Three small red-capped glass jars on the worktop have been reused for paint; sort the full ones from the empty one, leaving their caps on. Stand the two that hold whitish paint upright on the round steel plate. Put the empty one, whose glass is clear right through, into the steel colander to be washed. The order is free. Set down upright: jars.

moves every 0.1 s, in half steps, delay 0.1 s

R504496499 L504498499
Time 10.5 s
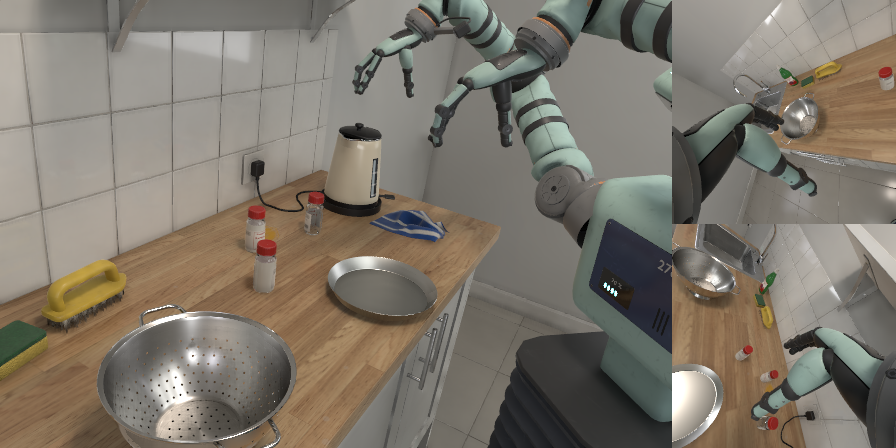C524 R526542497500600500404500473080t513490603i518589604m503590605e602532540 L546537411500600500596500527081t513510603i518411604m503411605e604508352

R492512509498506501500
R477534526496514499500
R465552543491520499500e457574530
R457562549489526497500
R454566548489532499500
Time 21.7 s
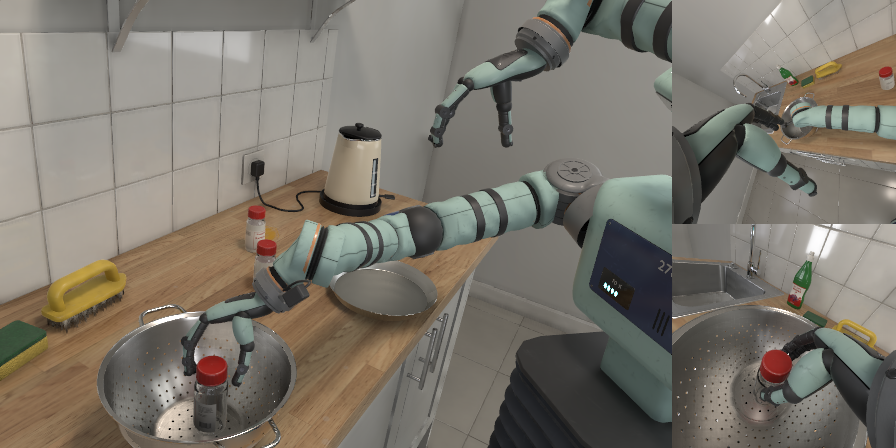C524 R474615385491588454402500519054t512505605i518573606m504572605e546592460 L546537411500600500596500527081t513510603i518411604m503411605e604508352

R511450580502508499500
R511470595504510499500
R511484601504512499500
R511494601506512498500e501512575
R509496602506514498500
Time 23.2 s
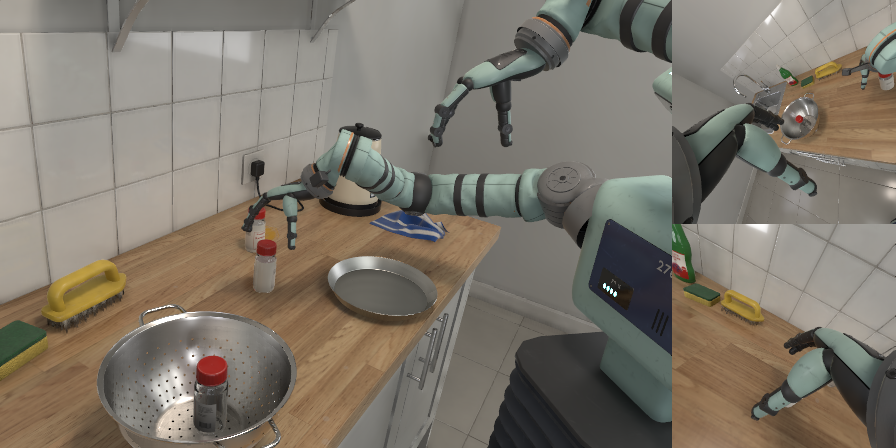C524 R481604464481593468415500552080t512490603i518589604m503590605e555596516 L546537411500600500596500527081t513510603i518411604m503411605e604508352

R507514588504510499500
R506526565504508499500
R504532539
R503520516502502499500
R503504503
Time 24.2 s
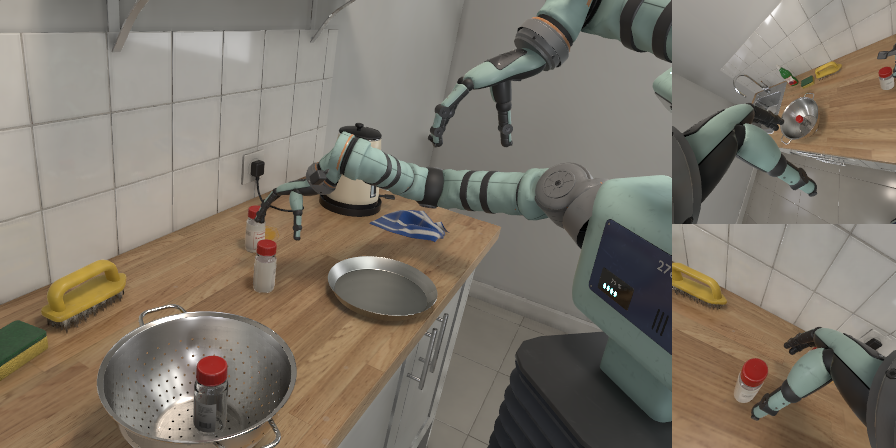C524 R483611485480594473419500559080t512490603i518589604m503590605e564596529 L546537411500600500596500527081t513510603i518411604m503411605e604508352

R501496496
R503496495
hold
hold
hold
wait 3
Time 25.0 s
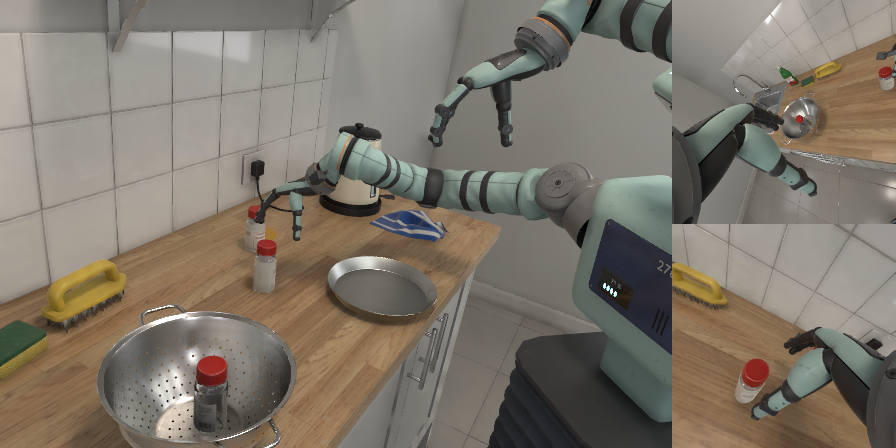C524 R483611485480594473419500559080t512490603i518589604m503590605e564597528 L546537411500600500596500527081t513510603i518411604m503411605e604508352

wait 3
R497522490t500504501i500498501m500499500
R491550484t500511501i500489501m500493500
R490558480t500516501i500484501m500488500
R490554482499500503500m500489500
R493542485t500512500i500489500m500489500
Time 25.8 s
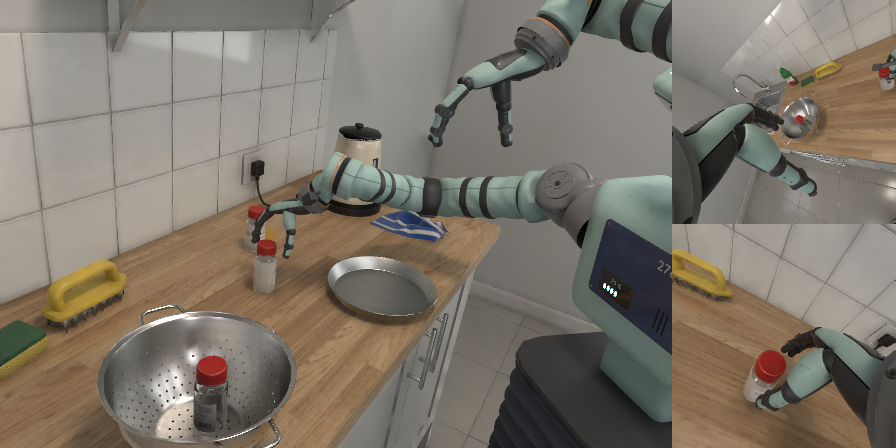C524 R480622481480594473419500559064t513502605i518576605m504581605e564601526 L546537411500600500596500527081t513510603i518411604m503411605e604508352

R497528490t500512500i500487500m500488500
R500512494t500513500i500487500m500488500
R503500497t500512500i500488500m500488500
Rt500498500i500499500m500488500
Ri499500500m500487500
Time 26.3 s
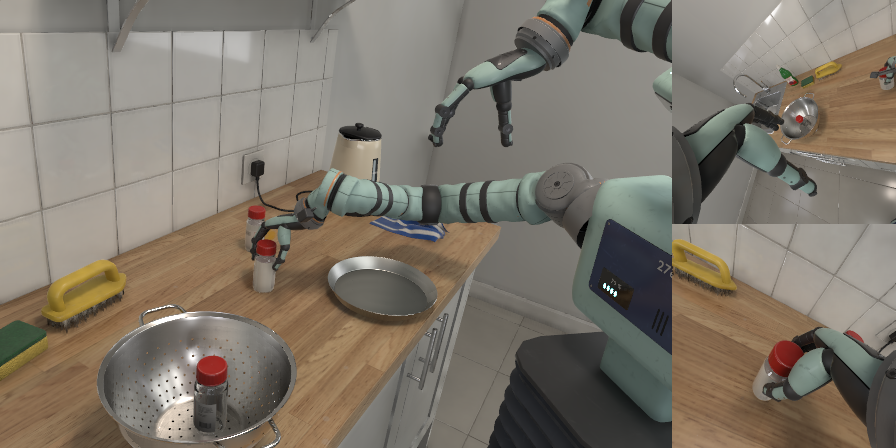C524 R479628480479594472419500559038t512514605i518564606m504565606e564605524 L546537411500600500596500527081t513510603i518411604m503411605e604508352

Rt501503499i499496499m500500499
R503494497t501513498i499492499m500501499
R503484497t500515498
R504468499t500511499i500495499
R512450498t501511499i500492499m500498499
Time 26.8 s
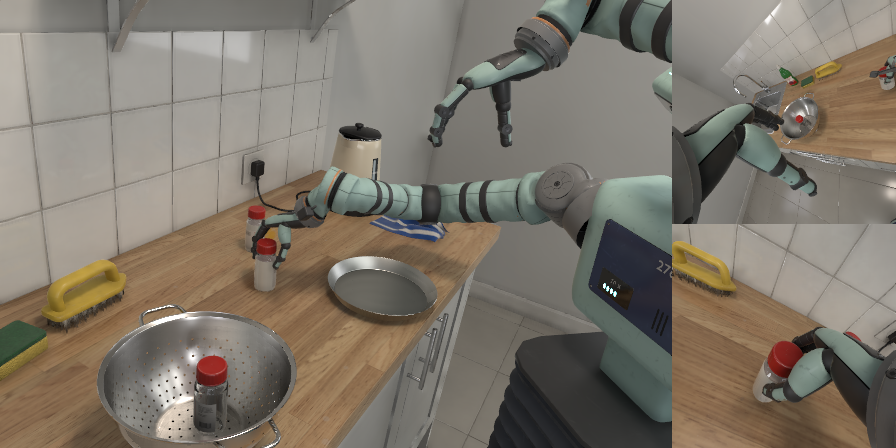C524 R479626480479594472419500559037t512513604i517563606m503564606e564605524 L546537411500600500596500527081t513510603i518411604m503411605e604508352

R520438498t502512498i500491498m500497499
R529444499t502514498i500489498m500496499
R535462497t502515498i500488498
R523478499t502517497m500495499
R508490499
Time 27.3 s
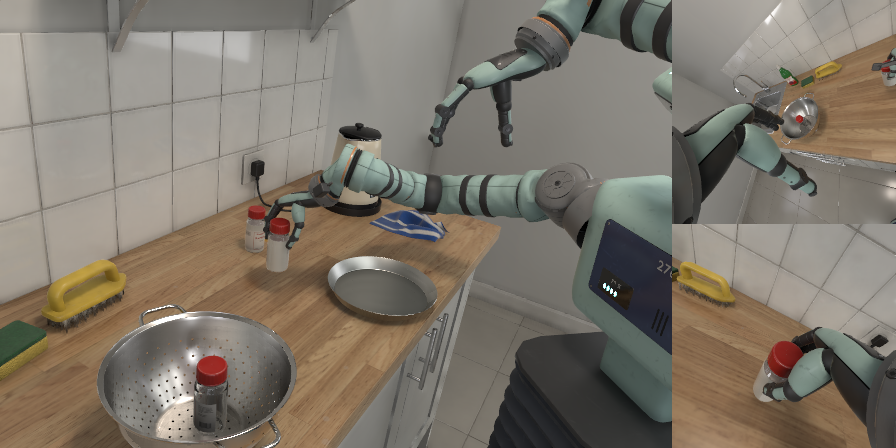C524 R485614479479594472419499559036t512514605i518563606m503563605e564600527 L546537411500600500596500527081t513510603i518411604m503411605e604508352

hold
Ri499488497
R510496497500498500500
R537494497500488500500
R565494498500478500500
